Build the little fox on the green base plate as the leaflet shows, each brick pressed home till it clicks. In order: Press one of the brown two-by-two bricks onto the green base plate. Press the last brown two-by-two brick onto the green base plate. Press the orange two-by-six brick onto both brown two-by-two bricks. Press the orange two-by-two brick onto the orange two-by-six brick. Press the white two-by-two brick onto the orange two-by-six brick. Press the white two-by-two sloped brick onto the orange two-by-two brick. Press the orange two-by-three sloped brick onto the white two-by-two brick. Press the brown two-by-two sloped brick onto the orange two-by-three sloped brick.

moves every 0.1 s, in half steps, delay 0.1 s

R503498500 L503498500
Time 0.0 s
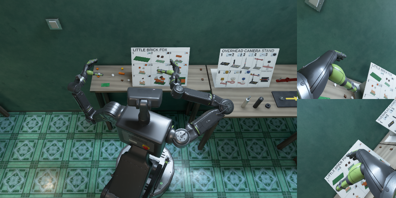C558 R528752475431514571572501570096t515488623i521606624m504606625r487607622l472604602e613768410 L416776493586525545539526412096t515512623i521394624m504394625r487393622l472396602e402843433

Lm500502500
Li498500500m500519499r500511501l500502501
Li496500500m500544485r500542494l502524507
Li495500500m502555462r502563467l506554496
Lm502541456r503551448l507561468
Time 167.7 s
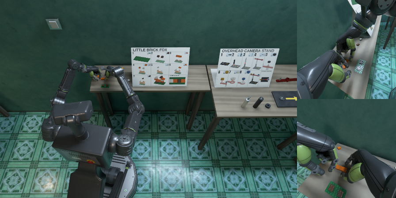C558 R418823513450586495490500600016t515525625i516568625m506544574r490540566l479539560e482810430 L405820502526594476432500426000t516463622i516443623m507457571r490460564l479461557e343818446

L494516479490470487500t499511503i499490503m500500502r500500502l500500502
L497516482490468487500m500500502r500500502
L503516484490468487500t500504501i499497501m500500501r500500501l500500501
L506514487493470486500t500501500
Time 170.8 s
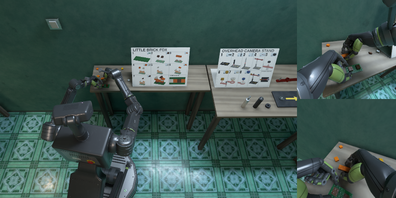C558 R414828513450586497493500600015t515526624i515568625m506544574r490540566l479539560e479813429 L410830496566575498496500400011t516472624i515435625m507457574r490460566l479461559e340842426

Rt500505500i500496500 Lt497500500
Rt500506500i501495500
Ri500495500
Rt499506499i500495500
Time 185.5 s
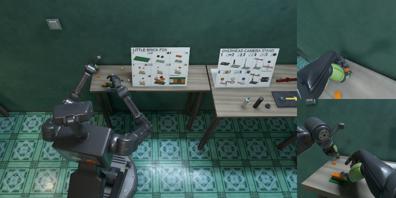C558 R424820500433563539507453588015t516526625i515568625m506544574r491540566l479539560e497838407 L397829539534587536573500431003t516468624i516442625m507456571r491460563l479461557e361823446

R501502498 L517456439502538501500t501492498i501507498m500500497r500500497l500500498
L524472421502538501500t501493498i501506498m500500497r499500497l500500498
L527482414500538500500t502491498i501508498m500500497r499499498
L527488411500538500500t502490497i502509497m500500497r500499498l500499498
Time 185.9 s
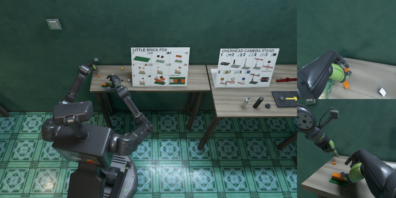C558 R424820500433563539507453588016t515525624i515568625m506544574r491540566l479539560e497838407 L400822527542587527552502415004t515468624i516441625m507456567r490460559l479460554e355826444

L529488412500538500500t502488497i502511496e470522480
L526492418502536501500t502487496i502512495m500499498r500499498l500499499
L524494427500536500500t502486495i502513495l500499499
L520496439500538500500t502485495i502514495r499499499
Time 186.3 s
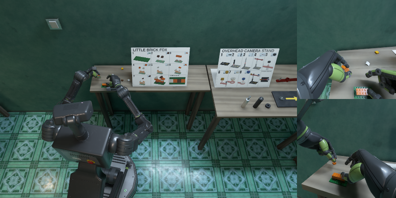C558 R424820500433563539507453588016t515525624i515568625m506544574r491540566l479539560e497838407 L406820509547587516527503404004t516467624i516442625m507456564r490459557l479459552e349831439

L517502452500538500500m500500499r499498499
L510508469500538500500
L506510484500534500500t501490497i501510497
L502506494501522498500t502493498i501506498
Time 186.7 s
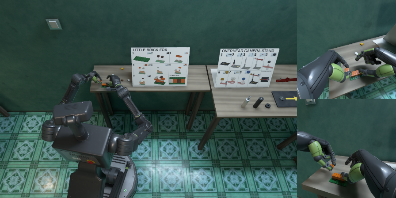C558 R424820500433563539507453588016t515525624i515568625m506544574r491540566l479539560e497838407 L410820498550587503500503400004t516467624i516442625m507455563r490457556l478459551e345833436

L503502497m500500501r500500501l500500501
Rt496494500 Lm500500502
Lt501493498r500501501
hold
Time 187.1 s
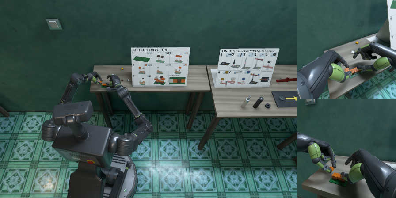C558 R424820500433563539507453588016t515525624i515568625m506544574r491540566l479539560e497838407 L410821497550586498490504401004t517467624i516441625m507455564r490457557l478459552e343834436

hold
Rt496495501
L501500498
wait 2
R501502498
hold
R501504498 L507502498
